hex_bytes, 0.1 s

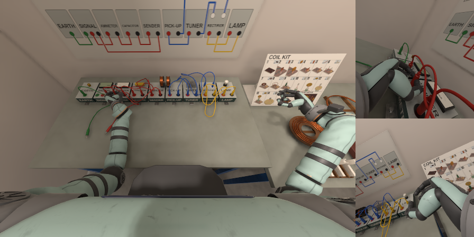R 410 383 326, -85 34 40, 42 0 91, 11, tips 15 23 91, 14 56 91, 5 36 62. L -367 521 485, 0 27 96, 100 0 0, 0, tips 17 -30 89, 16 -47 91, 6 -38 52. Base. Head 0 55. Camera 578, 0 86 50, 100 0 0

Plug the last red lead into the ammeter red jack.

801803805800800800DCD8008008008008008008008008007E77FD80C800800800FFF800800800800800800800800800800800800800800
